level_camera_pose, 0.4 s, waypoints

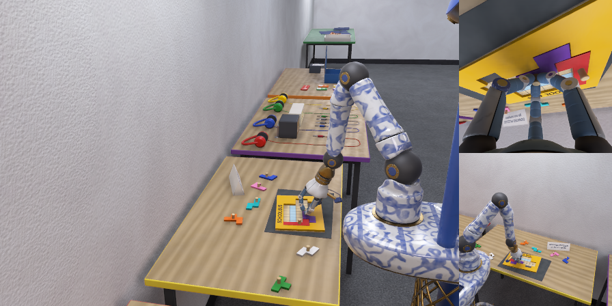R 282 864 1579, -34 93 17, -85 -22 -48, 7, tips 0 -10 145, 11 6 145, -10 6 146. Base. Camera 899, -1 36 93, 100 3 0
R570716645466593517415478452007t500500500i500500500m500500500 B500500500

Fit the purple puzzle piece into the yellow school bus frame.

R571717645466593517415478452010t500498500i502501500m498502501 B501501500
